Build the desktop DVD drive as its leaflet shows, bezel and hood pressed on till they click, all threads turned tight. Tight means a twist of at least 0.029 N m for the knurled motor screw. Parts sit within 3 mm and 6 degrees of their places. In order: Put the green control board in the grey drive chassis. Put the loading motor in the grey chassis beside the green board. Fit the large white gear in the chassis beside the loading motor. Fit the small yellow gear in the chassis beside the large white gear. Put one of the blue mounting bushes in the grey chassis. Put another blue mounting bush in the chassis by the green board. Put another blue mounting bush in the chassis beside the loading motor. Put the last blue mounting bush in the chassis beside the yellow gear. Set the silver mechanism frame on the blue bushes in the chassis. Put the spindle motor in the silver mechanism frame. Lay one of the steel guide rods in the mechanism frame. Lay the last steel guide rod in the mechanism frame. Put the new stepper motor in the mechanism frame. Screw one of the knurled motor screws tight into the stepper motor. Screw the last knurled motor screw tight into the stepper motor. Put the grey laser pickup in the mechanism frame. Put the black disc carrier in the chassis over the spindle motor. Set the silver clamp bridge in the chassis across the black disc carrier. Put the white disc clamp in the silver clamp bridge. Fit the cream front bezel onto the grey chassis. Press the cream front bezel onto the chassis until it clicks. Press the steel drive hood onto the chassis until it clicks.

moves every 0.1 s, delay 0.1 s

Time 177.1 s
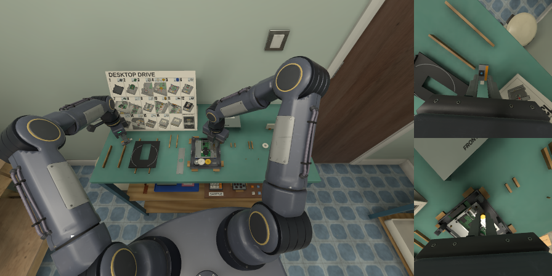C555 R509675361500600500570500429010e549558327 L397674371500600500444500583019e401578302 E485554

R501499499500559500500
R501499499500558500500
R501499499500557500500
R501499499500558500500
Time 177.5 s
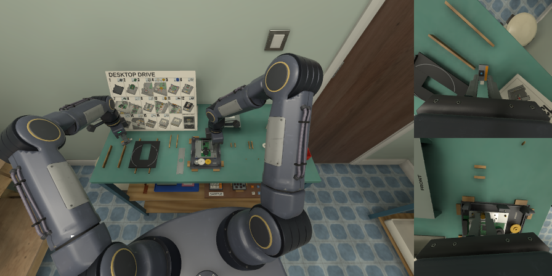C555 R509675361500600500505500400010e544555325 L397674371500600500444500583019e401578302 E485554

R501499499500559500500e477495493
R501499499500558500500
R501499500500558500500
R501499500500557500500
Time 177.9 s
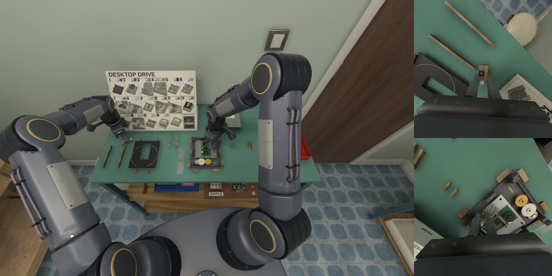C555 R509674361500600500429500429010e535553322 L397674371500600500444500583019e401578302 E485554

R501499500500557500500
R501499499500559501500
R501499499500558501500
R500499499500558500500
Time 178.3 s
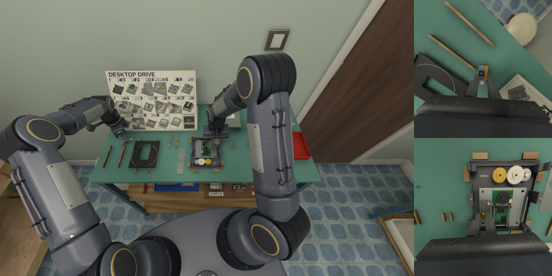C555 R509674361499600500400499503010e527552319 L397674371500600500444500583019e401578302 E485554

R500499499500558500500
R500499499500558500500
R501499499500557501500
R501499500500558501500
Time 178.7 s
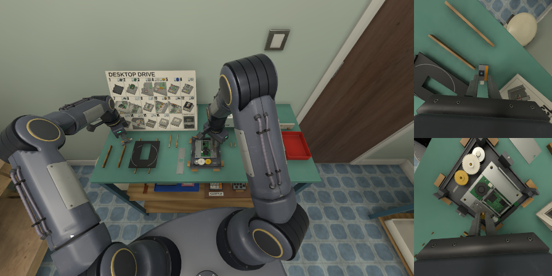C555 R509674361500600500435500576010e518552316 L397674371500600500444500583019e401578302 E485554

R501499499500558500500
R500499499500559500500
R500499499500558500500
R501500500500551500500
